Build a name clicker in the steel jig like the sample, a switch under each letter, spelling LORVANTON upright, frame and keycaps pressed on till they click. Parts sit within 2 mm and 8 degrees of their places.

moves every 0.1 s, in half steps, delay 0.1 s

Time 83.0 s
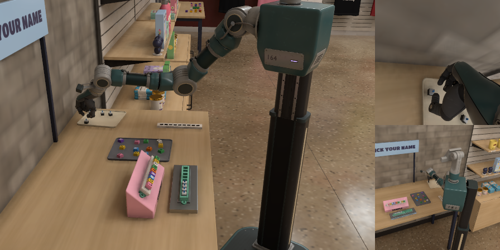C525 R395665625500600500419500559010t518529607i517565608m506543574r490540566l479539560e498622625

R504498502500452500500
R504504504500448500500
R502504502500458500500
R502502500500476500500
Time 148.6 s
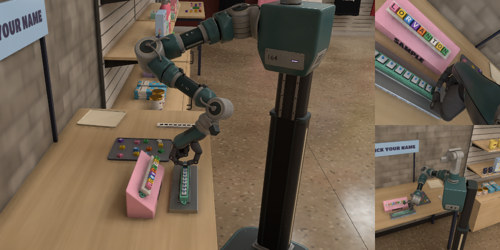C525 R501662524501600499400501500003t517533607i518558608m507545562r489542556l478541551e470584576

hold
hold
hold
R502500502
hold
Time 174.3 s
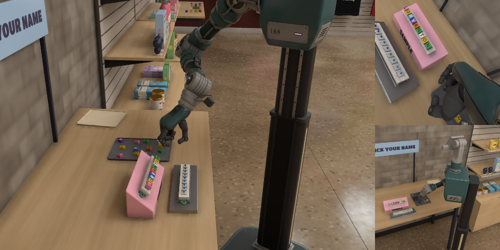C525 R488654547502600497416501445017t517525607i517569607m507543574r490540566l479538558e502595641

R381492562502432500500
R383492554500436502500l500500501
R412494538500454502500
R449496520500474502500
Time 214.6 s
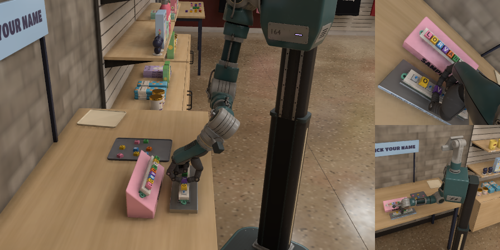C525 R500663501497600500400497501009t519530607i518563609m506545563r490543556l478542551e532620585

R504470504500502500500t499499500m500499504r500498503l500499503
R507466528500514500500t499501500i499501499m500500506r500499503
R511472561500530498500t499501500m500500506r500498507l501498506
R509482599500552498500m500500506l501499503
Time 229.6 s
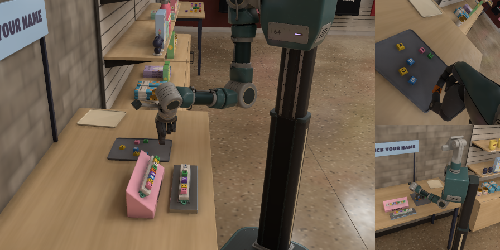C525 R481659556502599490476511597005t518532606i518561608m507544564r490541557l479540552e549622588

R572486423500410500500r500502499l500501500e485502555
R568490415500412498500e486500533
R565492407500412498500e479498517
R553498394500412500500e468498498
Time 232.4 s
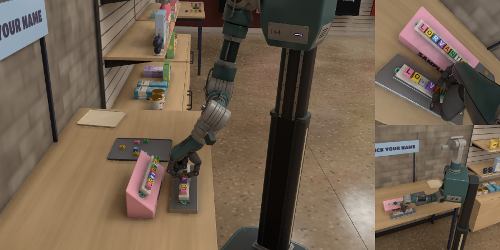C525 R500662506510599499401510501006t517532607i518560608m507545563r490543556l478542551e530620589

hold
Rt500504498i501494497
Rt500501499i500498499
Rt500499500i500501500
Rt500498500
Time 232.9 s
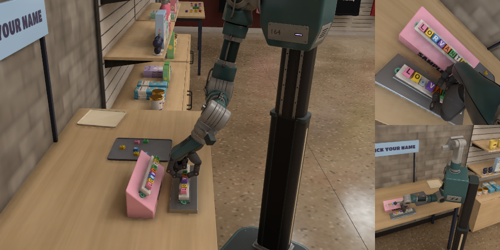C525 R500662505510599499401510501006t517532607i518560608m507545563r490543556l478542551e530620589

R502498500t500497500i500502500
Rt500497500i500503500
Rt500499500i499504500m500499504r500499502l500499501
Rm500500506r500498506l500500503
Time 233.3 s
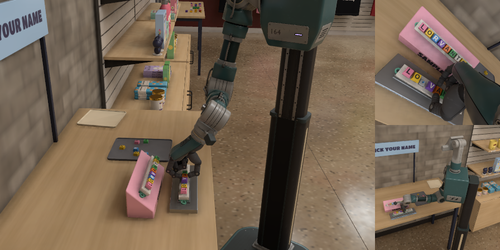C525 R500662505510599499401510501010t517529607i518562608m507545563r490543556l478542551e530620589

Rm500500506r500499504l500499504
Rm500500506r500497504l501497504
R504500500500500502500m500499505r500498504l501498505
R504500500499500512500m500499504
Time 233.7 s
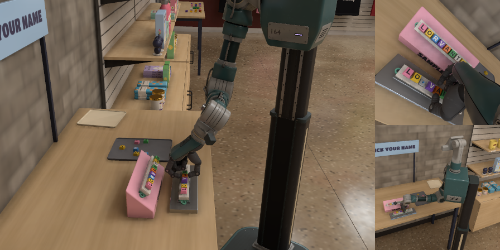C525 R500662505510599499401510501011t517529607i517565608m507544570r490541561l478540555e530620589

R506502502499498520500
R504502502499498516500r500501502l500500501
Rl500500501
R500498500
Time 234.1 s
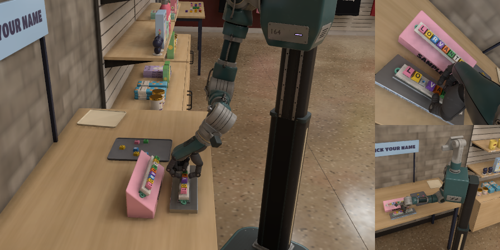C525 R501663506501600499400501500011t517529607i517565608m507543574r490539565l479539559e531620590

R502498500
hold
Rt500505500i501494500
hold
Ri501494500
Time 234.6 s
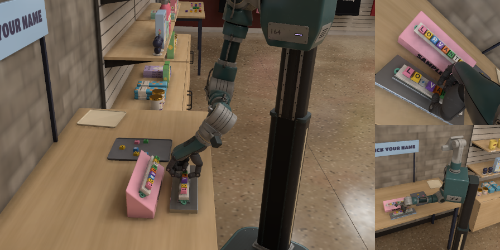C525 R500662506501600499400501500009t517530607i517564608m507543574r490540566l478539560e531620590

Rt500500499i500499499
Rt501506496i502491495m500500499r500500499l501500499
Rt502515491i503484490m500500497r500500497l501500497
Rt502521487i504479486
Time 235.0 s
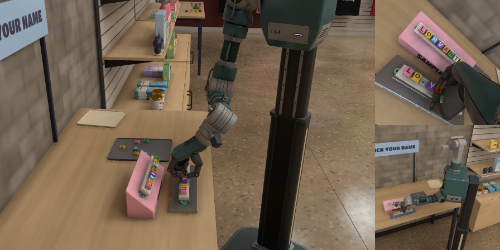C525 R500662506501600499400501500005t518532607i518560608m507543574r490540566l479539559e531620590

Rt502521487m500500497r500500497l501500497
Rt503523486i504478485m500500497r500500497l501500498
Ri504478485m500500497l500500498
Rm500500497r500500497l500500498
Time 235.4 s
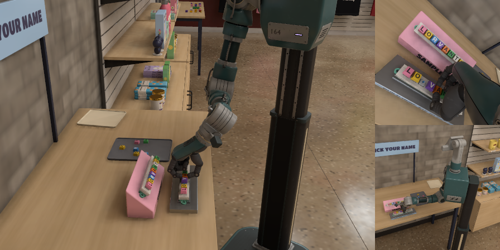C525 R500662506501600499400501500005t518532607i519560608m507543570r490540562l479539556e531620590

hold
Rm500500497r500501497l500501498
hold
hold
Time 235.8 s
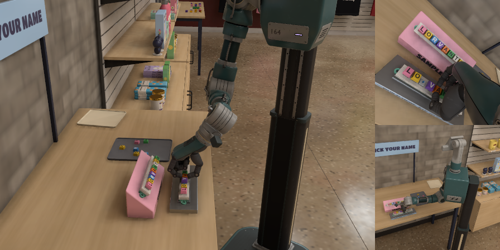C525 R500662506501600499400501500005t519532607i518560608m507543566r490540559l479540553e531620590

R502496500502500502500m500501498r499501499l500501498
hold
hold
Rt501523485m500501499r500501499l500501499
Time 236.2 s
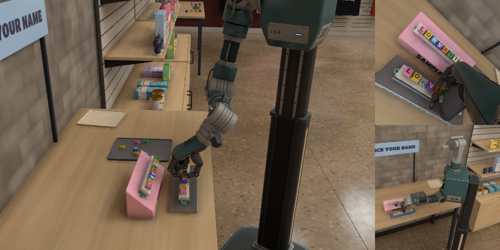C525 R500662506500600500400500500005t519532607i518560608m507544564r490541557l478541551e531620589

hold
hold
hold
R500498502498498498500
R500500502
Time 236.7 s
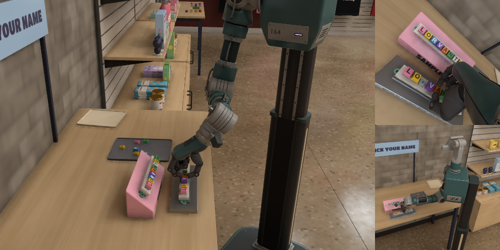C525 R500662506500600500400500500006t519532607i518560608m507545563r490542556l478542550e531620589

hold
R504504500
R504508500
R502512502
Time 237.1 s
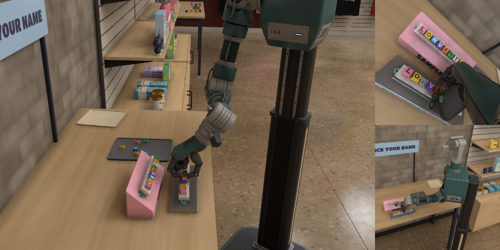C525 R500662506501600499400501500006t519532607i518560608m507545563r490542556l478542550e530620590

R502516502
R502518502
hold
hold
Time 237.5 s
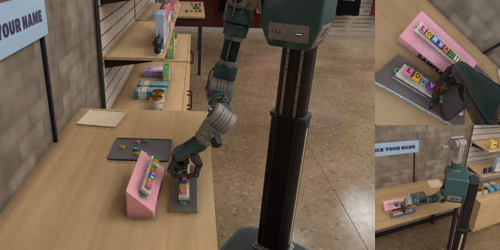C525 R500663506501600498400501499006t519532607i518560608m507545563r490542556l478542550e531620590

R502510502t500512494i502488494
R502504502t500500501i500499500
R502502502t500499500i500501500
R502500502t500498500i500502500
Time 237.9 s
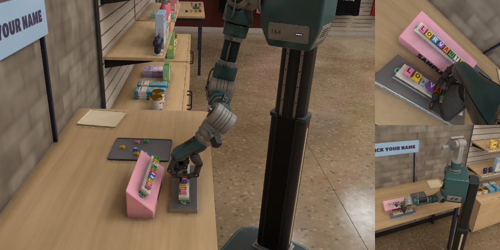C525 R500663506501600499400501499006t519532607i518560609m507545563r490542556l478542550e531620590

R502496502t500497500i500503500
R504492502t500497500i500503500
R502480502i500504500m500499502r500499502l500499501
R504470506t499500500i499502500m500499505r500497503l501497503
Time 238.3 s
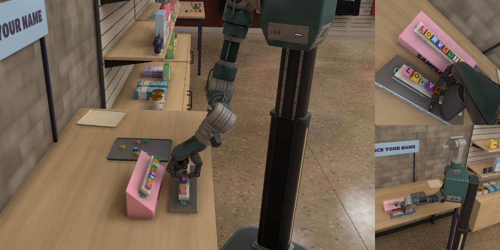C525 R500662506501600499400501500011t519528607i518563608m507545563r490542556l478542550e531620590

R511470529m500498507r500499506l500499504
R517480559t499501499i500500499m500499507r500500504l501498504e497502556
R517488595m500500506r500499503l501499505e498500590
R508488619r500500502e494492612
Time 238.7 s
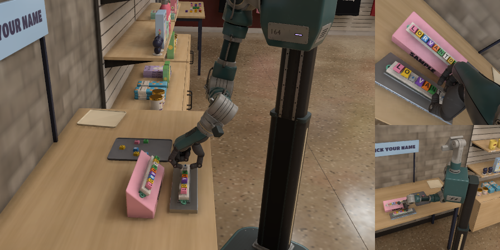C525 R502657513501600499400501500010t518529607i518565608m507543571r490540562l478539555e531621595

R490492628502502500500r500500502l500501503
R468494623m500500501r500500502l500500502
R444500613500504500500r500500502
R429506605500504500500r500500502e467456603
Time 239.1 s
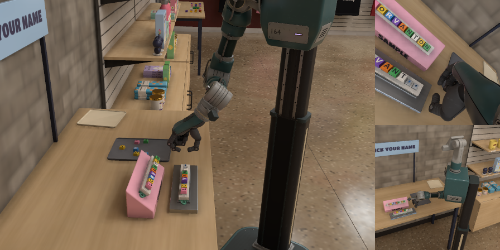C525 R498656538501600499400501500010t517529606i518565608m507543574r490540564l479539559e529618618

R413510592500506500500e462454586
R402514579502504502500e459454568
R394518569502504502500e461458552
R391522561502504502500e460462538
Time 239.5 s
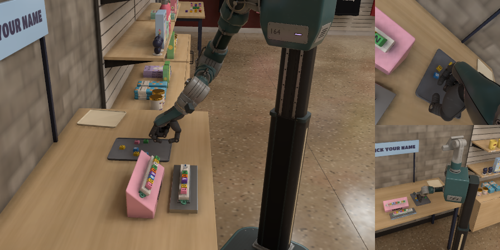C525 R480658556500600499400500503010t517529606i518565608m507543574r490540566l479539559e522609636

R395524549500506500500e463470522
R406528537e468478508
R429528525500504502500e476488499
R451526514
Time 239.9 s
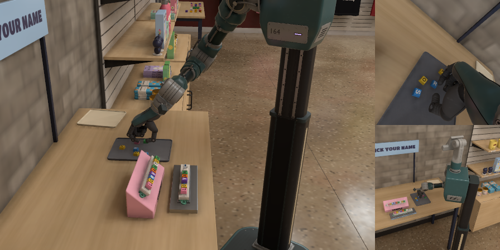C525 R459664565501600500400501506010t517529606i518565608m507543574r490540566l479539559e515603641

R478516507
R494506502
hold
hold
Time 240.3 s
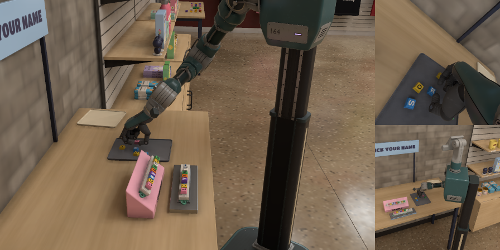C525 R455667567500600500400500507010t517529606i518565608m507543574r490540566l479539559e513602640

hold
R502512494
R502524492
R502526492
R502520496
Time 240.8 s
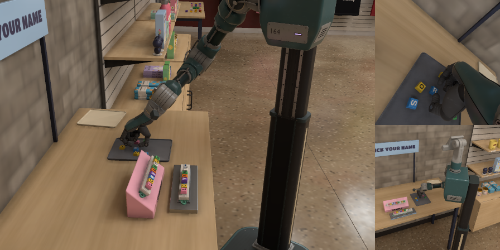C525 R455669566500600500400500507010t517529606i518565608m507543574r490540566l479539559e514603639

hold
hold
hold
hold
R502500500500502500500t500502500i500497500
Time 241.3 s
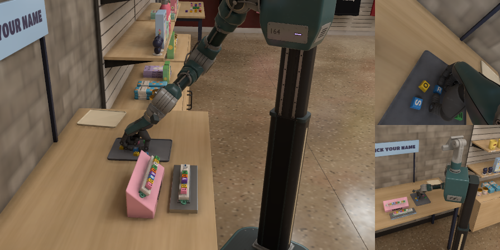C525 R455672565500600500400500507010t517529606i518565608m507543574r490540566l479539559e514604638

Rt500505500i500495500
hold
R502498500i501495500
Rt501501499i501496499
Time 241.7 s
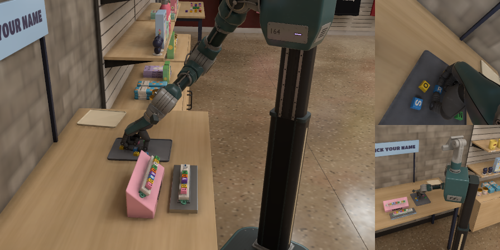C525 R455672565500600500400500508005t517532606i518562608m507543574r490540566l479539559e514605638

Rt501510494i502489493m500500498r500501498l500501498
Rt502518489i503482488m500500497r500500497l501500497
Rt502521487i504481486m500500497r500500497l501501497
Rt502523486i504479486m500500497r500500497l501501497
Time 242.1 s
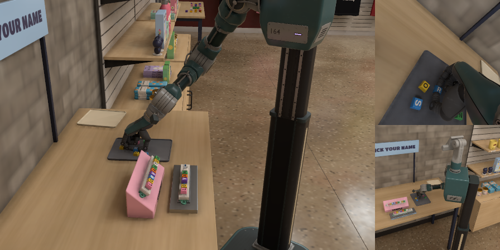C525 R455672565500600500400500508005t518532606i519560608m507543571r490540564l479539557e514605638

R502494500m500500497r500500497
R502466500m500500497r500500497l500500498
R504434498500498500500i504478485m500500497r500500497l500500498
R513422483
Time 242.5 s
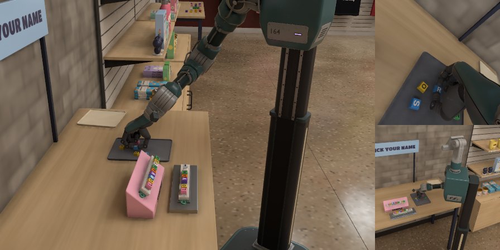C525 R455668565500600500400500508005t517533607i519561608m507543568r490540560l479540554e514604638

R526430463500498500500t503523486m500500497r500501497l500501498e482498491
R545442432500498500500e486516461
R561446409e491530435
R573454391500496500500t503523485m500501498r499501499l500501499
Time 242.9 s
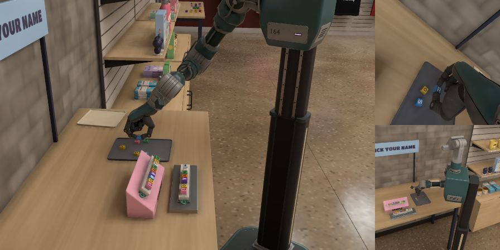C525 R461654556500600499400500507005t518532607i518561609m507543565r490541557l479541552e511604636

R576462388
R576472386500496500500
R576480386m500501499r500502499e514532389
R578488386500496500500
